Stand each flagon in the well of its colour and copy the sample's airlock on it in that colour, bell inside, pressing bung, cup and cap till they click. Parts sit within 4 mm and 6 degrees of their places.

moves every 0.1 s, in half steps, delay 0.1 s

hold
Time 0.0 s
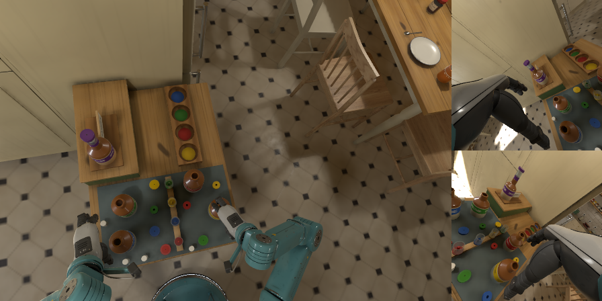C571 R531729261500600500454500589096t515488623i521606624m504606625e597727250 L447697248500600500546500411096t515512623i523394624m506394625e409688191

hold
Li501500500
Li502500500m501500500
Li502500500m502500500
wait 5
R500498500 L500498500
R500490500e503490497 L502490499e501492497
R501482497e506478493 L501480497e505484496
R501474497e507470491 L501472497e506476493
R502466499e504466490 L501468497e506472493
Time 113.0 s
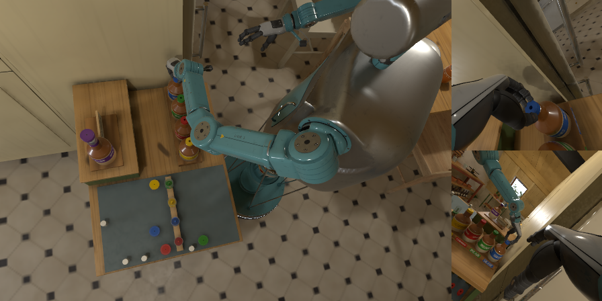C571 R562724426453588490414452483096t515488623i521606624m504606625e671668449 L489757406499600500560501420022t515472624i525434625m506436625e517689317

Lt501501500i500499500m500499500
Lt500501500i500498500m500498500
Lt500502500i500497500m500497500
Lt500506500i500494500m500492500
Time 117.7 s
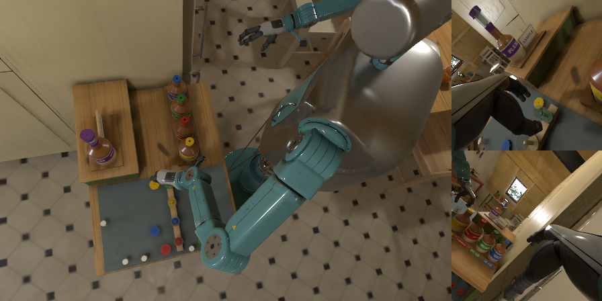C571 R562724426453588490414452483096t515488623i521606624m504606625e671669449 L484771301500600500598500481057t515489624i524417625m506417625e524679240

hold
L498524501t500493500i500506500m500506500
L496548502t500487500i500511500m500511500e504528520
L499552503t500487500i500512500m500512500
L499540503t500489500i500512500m500512500
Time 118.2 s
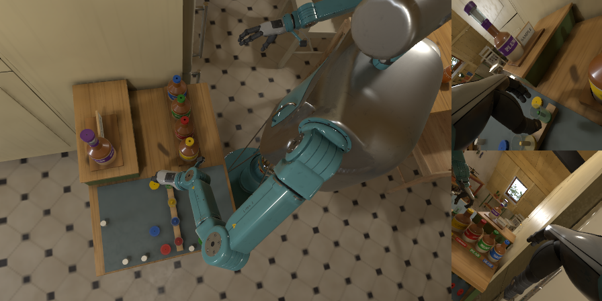C571 R562724426453588490414452483096t515488623i521606624m504606625e671669449 L484777301500600500598500481041t515481624i524425626m506425625e525683244

L502522499t500490500i500512500m500512500
L501508497t500496500m500508500
Lt501491497i499502499m500502498
Lt502479493i498505497m500506496
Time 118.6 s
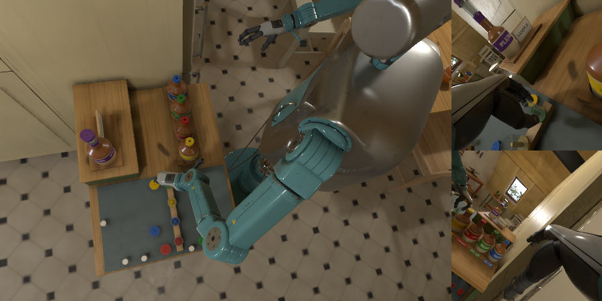C571 R562724426453588490414452483096t515488623i521606624m504606625e671668449 L484781302500600500598500481028t515476625i524434626m506433626e526685245

Lt503471489i498510495m499510494
Lt502474491m499512495
Lt502474491i499514496m499515494
Lt501482495i499511498m500512497
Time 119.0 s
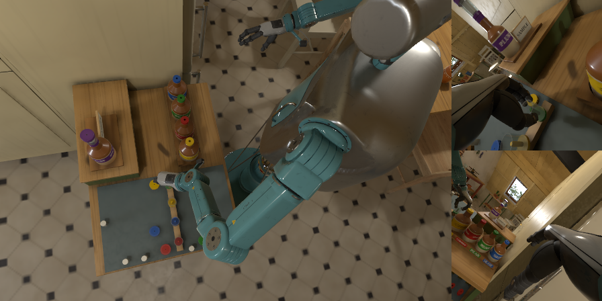C571 R562724426453588490414452483096t515488623i521606624m504606625e671669449 L484781301500600500598500481025t516472623i524433625m506432625e526685245

Lt501480494m500512496
L500494500t502475492i498513497m500514495
L500480500t502473491i498513496
L498466501t502476492i498511496m500513495
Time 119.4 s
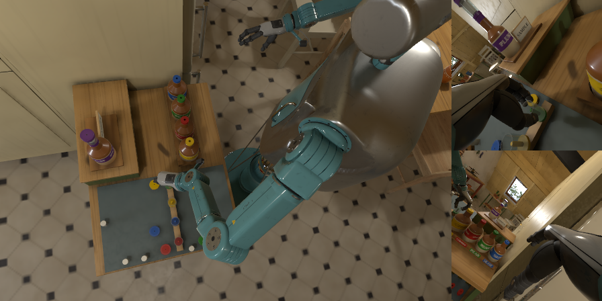C571 R562724426453588490414452483096t515488623i521606624m504606625e671669449 L484781301500600500598500481025t515473624i524434625m506432625e526685244

L499458503t501482494i498509497m500511496
L498448516t502482495
L494438539500502500500
L493434563500506500500i499508498
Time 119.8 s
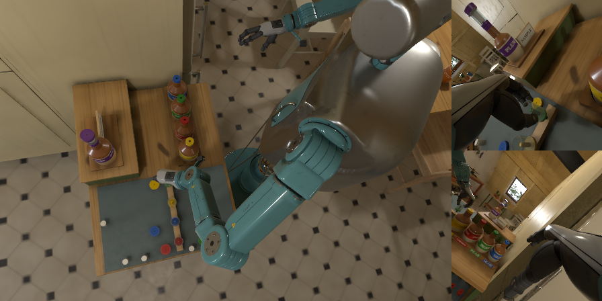C571 R562724426453588490414452483096t515488623i521606624m504606625e671669449 L484771304500600500598500481026t515474624i524434625m507432625e523679242

L494436580500510500500
L496440592500514500500e472508537
L499444598500516500500
L501448599500516500500
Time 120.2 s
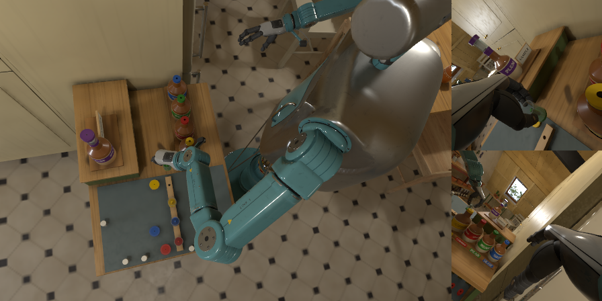C571 R562724426453588490414452483096t515488623i521606624m504606625e671668449 L483757321500600500596500474026t515474624i524434625m507432625e518681249

L506452599500518500500
L507454603502518499500
L510454604502518499500
L514456602500518500500
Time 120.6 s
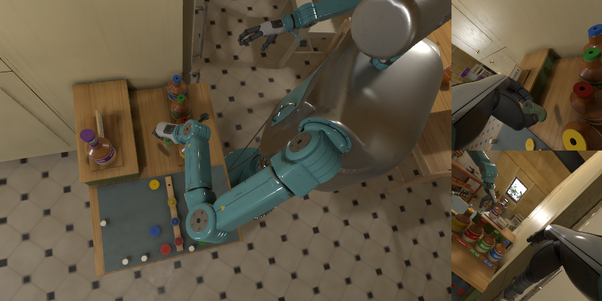C571 R562724426453588491414452483096t515488623i521606624m504606625e671669449 L484749339500600500593500463026t515474624i524434625m507432625e515685258

L515460602500516500500e477512581
L518462603500516500500e481508586
L522462603500514500500e487506590
L525468600500512500500e493506589
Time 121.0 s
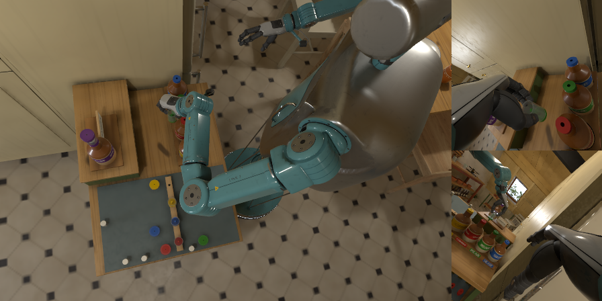C571 R562724426453588490414452483096t515488623i521606624m504606625e671669449 L487740361500600500588500452026t515474624i524434625m507432625e510688276

L526476591500510500500e498506585
L523486573e504504568
L516498550503502501500
L508506525
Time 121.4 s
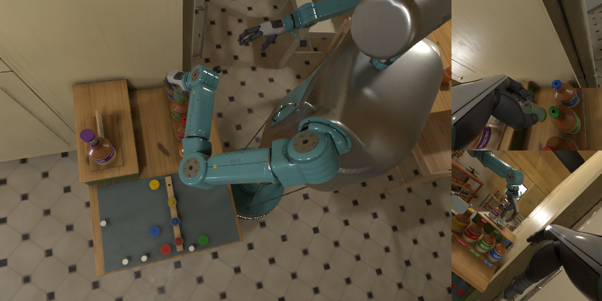C571 R562724426453588490414452483096t515488623i521606624m504606625e671668449 L493735381500600500584500446025t515473624i524435625m507432625e510689295

L504504509
hold
L500500500
hold
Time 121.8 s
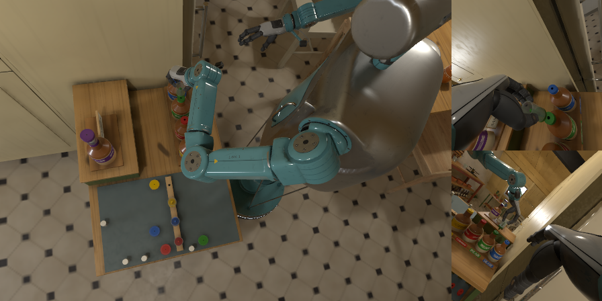C571 R562724426453588490414452483096t515488623i521606624m504606625e671668449 L494735383500600501584500446025t515473624i524435625m507432625e511690296

hold
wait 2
L503512503496500502500
L506526504495500504500
L504532505495500504500
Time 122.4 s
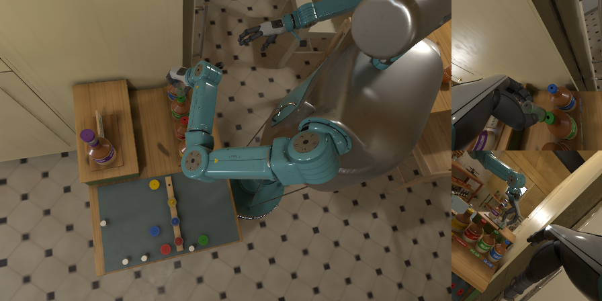C571 R562724426453588490414452483096t515488623i521606624m504606625e671668449 L494737384499600499584500446025t515473624i524435625m507432625e511690297

L503530501
L500528500
L499528498
L500524500
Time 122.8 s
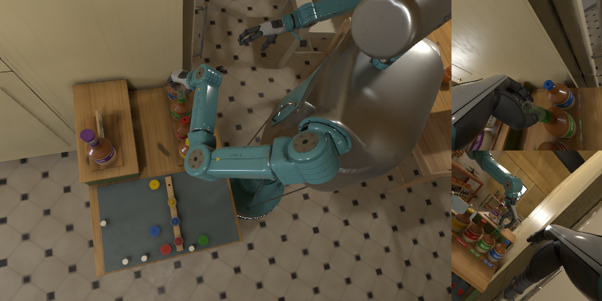C571 R562724426453588490414452483096t515488623i521606624m504606625e671668449 L494743384498600497584501446025t515473624i524435625m507432625e513692298

L502522499
L503520497
L503524492t501478493i499508498m499512496
Lt502476492i498510497m499513495
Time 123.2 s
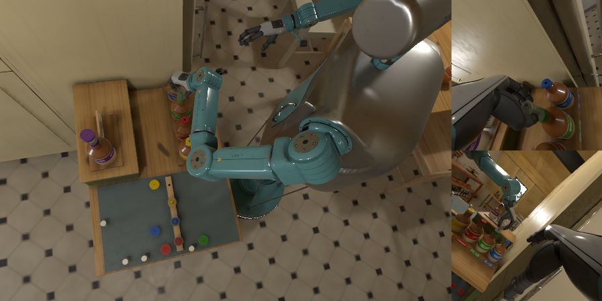C571 R562724426453588490414452483096t515488623i521606624m504606625e671668449 L495746384497600499584502446025t515473624i524435625m506433625e515693298

Lt503473491i498512496m499514495
hold
L501522493
hold
L502516495t501486497i499506499m500507498
L501508497t500501500i499500500m500501500
L499504498i500499500m500499500
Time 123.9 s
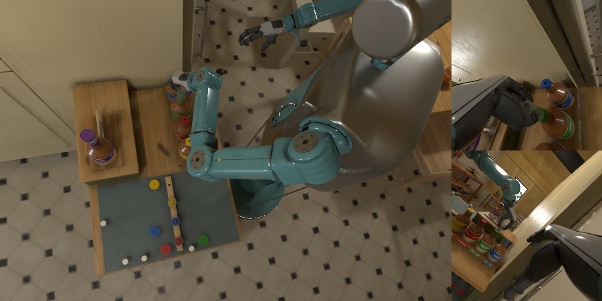C571 R562724426453588490414452483096t515488623i521606624m504606625e671668449 L495746384497600498584502446025t515473624i524435625m505432625e515693298

L499504498499500498500t500501500i500499500m500499500
Lt500501500i500498500m500498500
Lt500502500i500497500m500497500
Lt500505500i500494500m500495500
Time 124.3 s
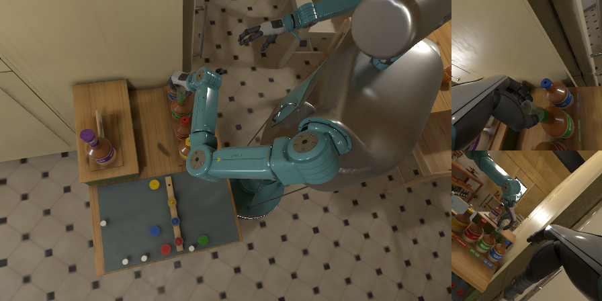C571 R562724426453588490414452483096t515488623i521606624m504606625e671668449 L495746384498600498584501446029t515476624i524432625m505430625e515693298

Li500494500
L500496500i500496500m501499500
L500484500t500507500i500493500m501495500
L500468500t500510500i500490500m501491500
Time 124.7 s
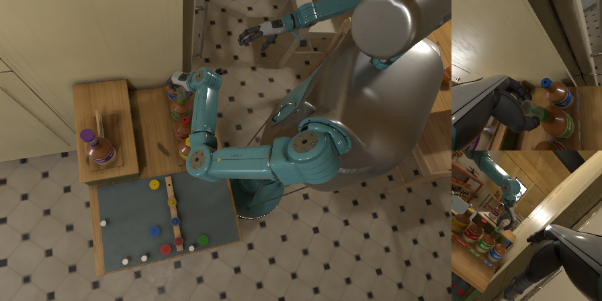C571 R562724426453588490414452483096t515488623i521606624m504606625e671668449 L495746384498600498584501446039t515480624i524426625m506426625e515693298

L500462494e483484494
L499462481
L496472454500496500500
L496484426500490500500
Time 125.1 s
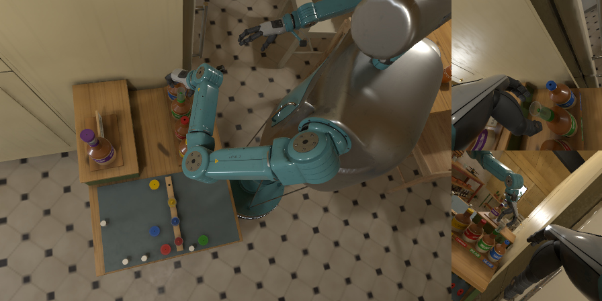C571 R562724426453588490414452483096t515488623i521606624m504606625e671669449 L494738381498600498584501446057t515489624i524417625m507417625e512691296

L493500403500482500500
L492510391499476498500
L493518386499472498500
L493524388500470500500e514488412
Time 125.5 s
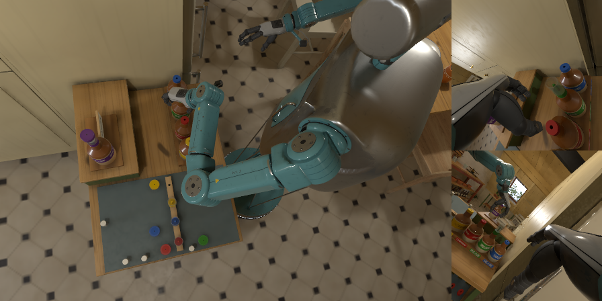C571 R562724426453588490414452483096t515488623i521606624m504606625e671668449 L493738361499600498591501458058t515489624i524417625m507417625e512690280

L493528388500468500500e516484418
L492528389500466500500e518482422
L492530391500464500500
L492532391500464500500
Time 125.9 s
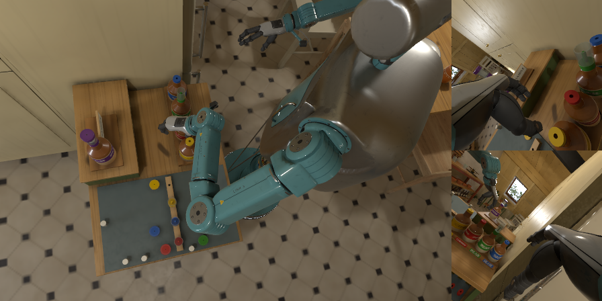C571 R562724426453588490414452483096t515488623i521606624m504606625e671668449 L491744337499600499598501481058t515489624i524417625m507417625e515687262

L492536391499464498500
L493536393500466500500
L493538393500466500500
L493542393500468500500
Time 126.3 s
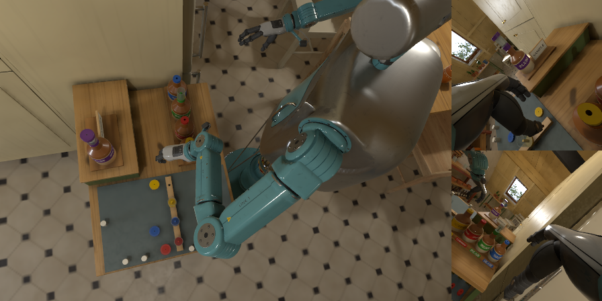C571 R562724426453588490414452483096t515488623i521606624m504606625e671668449 L490752311500600499600500510058t515489624i524417625m507417625e521681245

L494546395500470500500e512464461
L495550398500474500500
L494554405500478500500
L495556418500484500500
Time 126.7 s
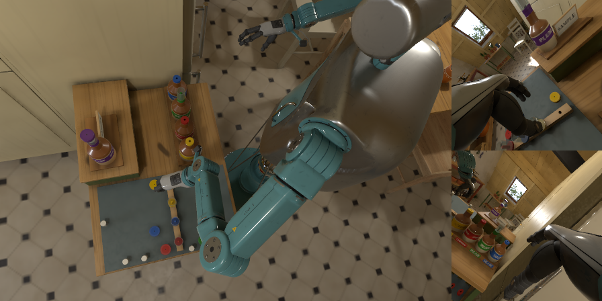C571 R562724426453588490414452483096t515488623i521606624m504606625e671668449 L488761292500600499596500527058t515489624i524417625m507417625e523675239

L496548448500490500500
L498538473
L501522491
L501508497
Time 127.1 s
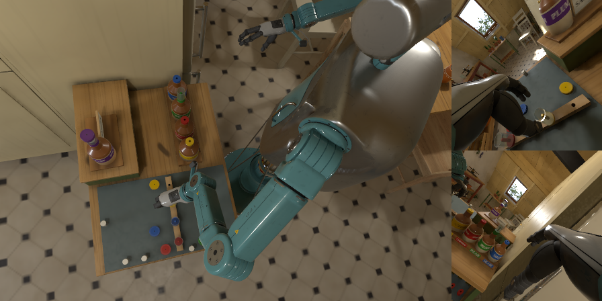C571 R562724426453588490414452483096t515488623i521606624m504606625e671668449 L487771282500600500594500533058t515489624i524417625m507417625e526676237

hold
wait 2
L500524500t500493500i500506500m500505500
L503548501502500499500t500487500i500512500m500511500
L504552500t500487500i500512500m500512500
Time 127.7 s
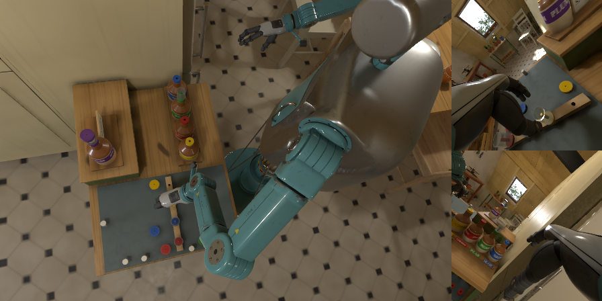C571 R562724426453588490414452483096t515488623i521606624m504606625e671668449 L487773282500600499594500533055t515488624i524418625m507418625e526677237

L502540499t500489500i500511500m500512500
L500522500t500491500i500511500m500512500
Lt500491500i500511500m500511500
L500502500t501497499i499501499m500500499
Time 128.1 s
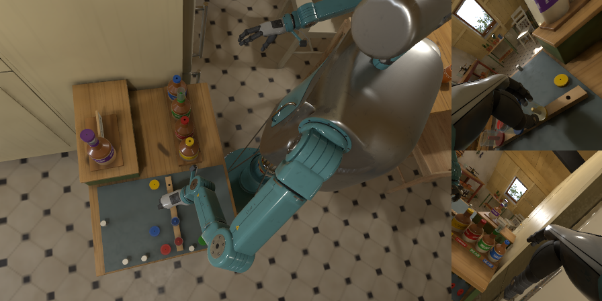C571 R562724426453588490414452483096t515488623i521606624m504606625e671668449 L488781282500600500594500533028t515475624i524432625m507433625e528683240

Lt502484495i499504498m499503497
Lt504474491i498509496m499508495
Lt504474491i498512497m499511496
Lt503474491i498516496m499514495
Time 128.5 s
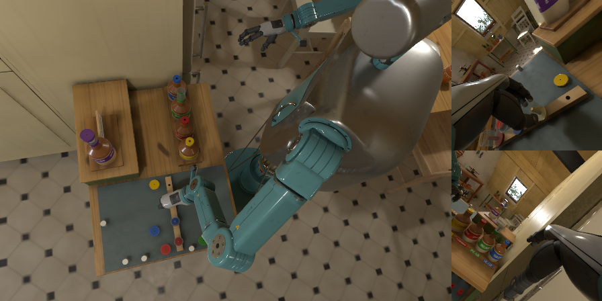C571 R562724426453588490414452483096t515488623i521606624m504606625e671668449 L488781282500600500594500533025t515473624i524432625m506433625e528683240

hold
Lm500513495
L500494500
L500480500
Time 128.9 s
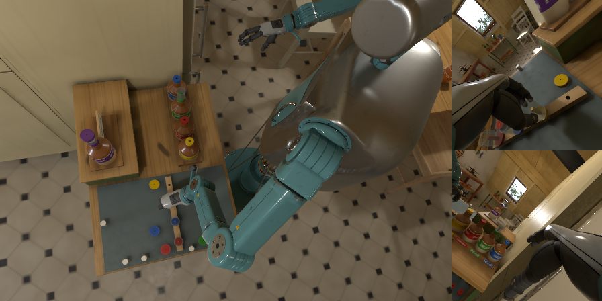C571 R562724426453588490414452483096t515488623i521606624m504606625e671668449 L488781282500600500594500533025t515473624i524433626m506434625e528683240

L500464500
L501456502
L503446514500504500500
L507432534500508500500
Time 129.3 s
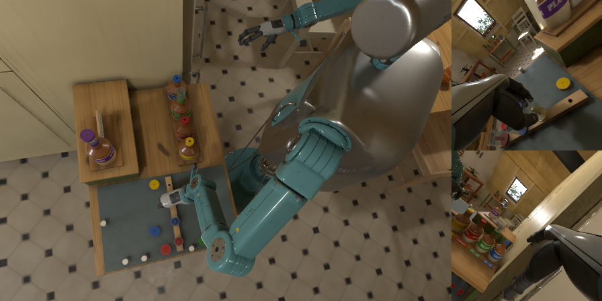C571 R562724426453588490414452483096t515488623i521606624m504606625e671668449 L488774283500600500594500533025t515473624i524433626m506434625e527677237

L513424553500514500500e481470495
L520424570500522500500
L524428581499526498500
L525432587499528498500
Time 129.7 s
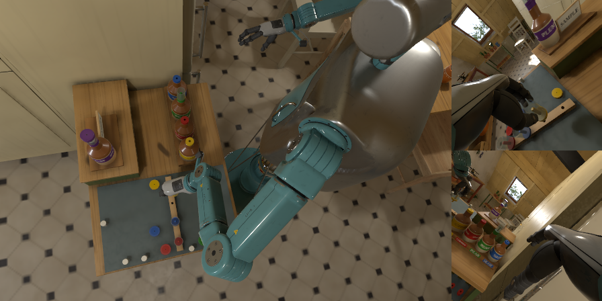C571 R562724426453588490414452483096t515488623i521606624m504606625e671668449 L491758295500600500598500521025t515473624i524433626m506434625e523673237

L524436590500530500500
L524440592500532500500
L525442593500530500500
L527444597500528500500e477534550
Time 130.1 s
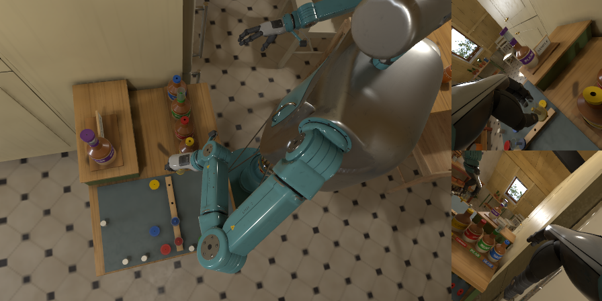C571 R562724426453588490414452483096t515488623i521606624m504606625e671668449 L496746311500600500600500502025t515473624i524433626m506434625e521677241

L527452593500524500500
L525462587500520500500
L520478570502512499500
L513494547502506499500
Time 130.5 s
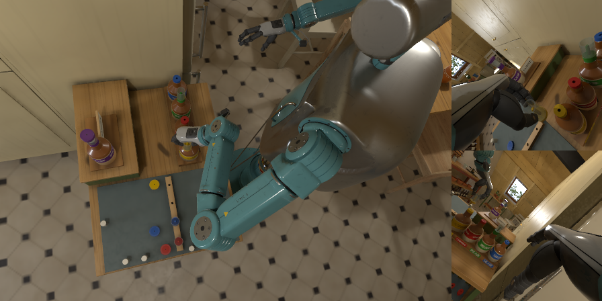C571 R562724426453588490414452483096t515488623i521606624m504606625e671669449 L502735333500600500598500483025t515473624i524433626m506434625e517686257

L508504525
hold
L501502502
hold
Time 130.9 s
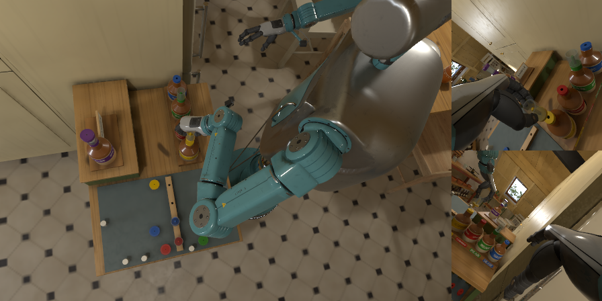C571 R562724426453588490414452483096t515488623i521606624m504606625e671668449 L504735337500600500598500481025t515473624i524433626m506434625e517689260

hold
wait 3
L498512496503500501500
L498524496506500500500
L498530496
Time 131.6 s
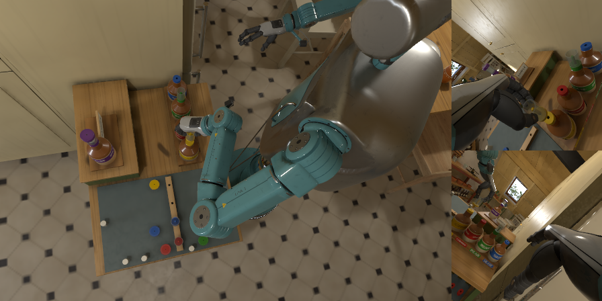C571 R562724426453588490414452483096t515488623i521606624m504606625e671668449 L503736337500600501598500481025t515473624i524433626m506434625e518689259

L499530498
L500530500t504473491i497515495m499511496
L502528499
L502524499
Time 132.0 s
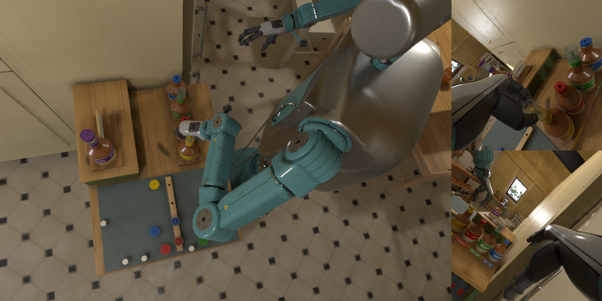C571 R562724426453588490414452483096t515488623i521606624m504606625e671668449 L503743337500600503598500481025t515473624i524433626m506434625e520690257

L502520499
L503520497
L504524494500500500500
hold
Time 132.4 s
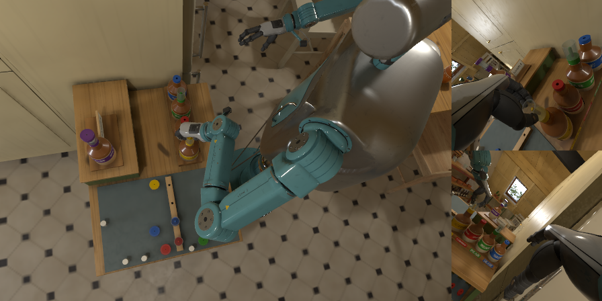C571 R562724426453588490414452483096t515488623i521606624m504606625e671668449 L504746337499600504598501481025t515473624i523433625m506435624e521691257

Lt503473491i499514496m500512496
hold
hold
L501512497t501486496i499507498m500506498
L500504500t499500500i499500500m499500500
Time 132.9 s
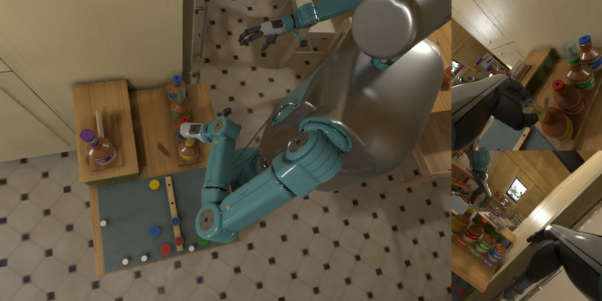C571 R562724426453588490414452483096t515488623i521606624m504606625e671669449 L504746337499600505598502481024t515473624i524433625m506435624e521691257

L498504501t500501500i499499500m500499500
Lt500501500i500499500m500499500e494496502
Lt500501500i500498500m500498500
Lt500502500i500497500m500497500
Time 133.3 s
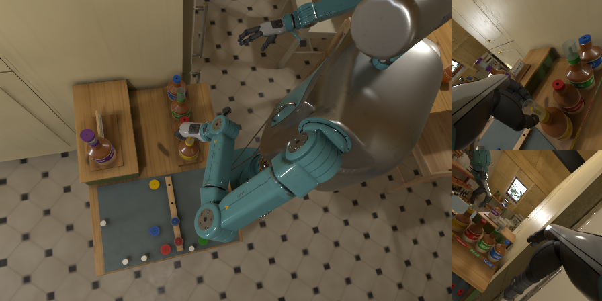C571 R562724426453588490414452483096t515488623i521606624m504606625e671669449 L503746337500600504598501481029t515476624i523431625m506433625e521690257

L500500500t500505500i500495500m500494500
Li500497500
Lt500503500
Lt500501500e510508498
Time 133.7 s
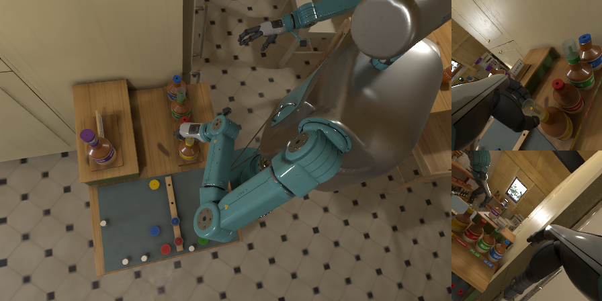C571 R562724426453588490414452483096t515488623i521606624m504606625e671668449 L503746337500600504598501481038t515480624i524427625m506427625e520690257

Le531524496
Lm501500500e548538496
Le558542498
Le561540501
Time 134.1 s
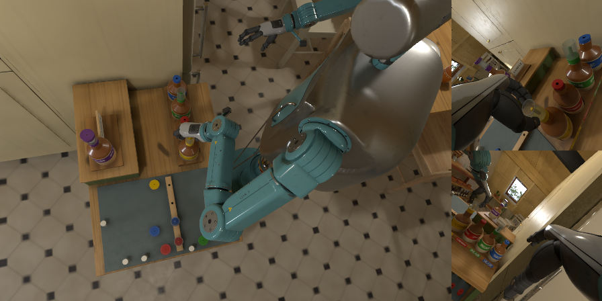C571 R562724426453588490414452483096t515488623i521606624m504606625e671669449 L503746337500600504598500481039t515481624i524427625m506427625e529697257

Le565540506
Le567540512
Le570538517
Le553526513
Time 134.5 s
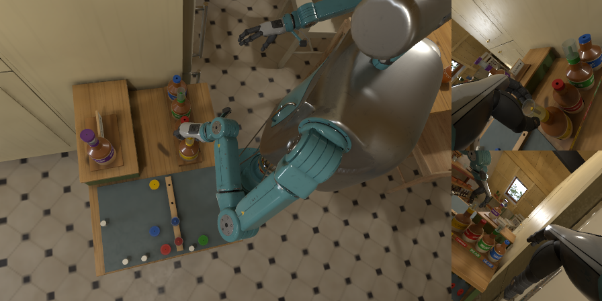C571 R562724426453588490414452483096t515488623i521606624m504606625e671669449 L503746337500600504598500481039t515481624i524427625m507427625e539703258

hold
hold
L500486500t500502500i500497500m500497500
L500472500t500508500i500491500m500491500
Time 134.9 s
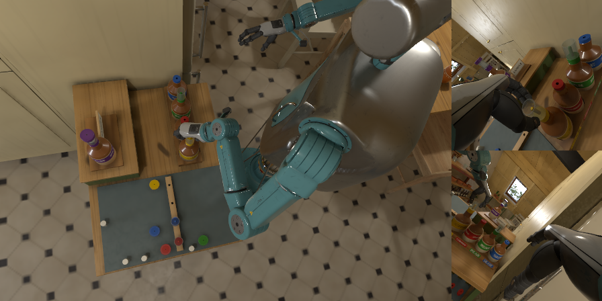C571 R562724426453588490414452483096t515488623i521606624m504606625e671668449 L503746337500600504598501481039t515481624i524427625m507427625e546706259

L500464496t500509500i500491500m500491500
L497468488
L496482469500498500500
L496498448499496498500
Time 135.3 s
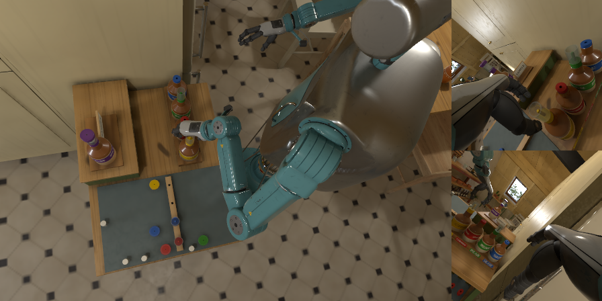C571 R562724426453588490414452483096t515488623i521606624m504606625e671668449 L503739336500600504598501481056t515489624i524418625m507418625e544705259

L495514424499492498500
L494526410498488501500
L492536402498484501500
L492538400498482501500e524446427
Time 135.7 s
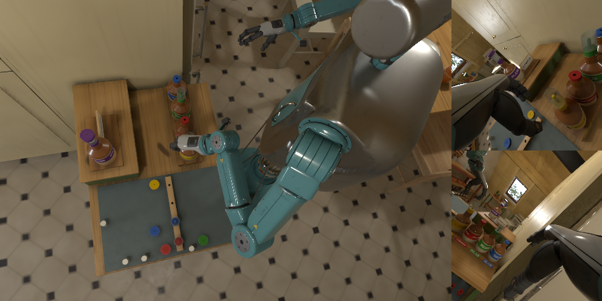C571 R562724426453588490414452483096t515488623i521606624m504606625e671668449 L502742321500600503599500487058t515490624i524417625m507417625e547699246

L492536400498480501500
L492536400498480501500
L492536400497480499500
L491534398497478499500
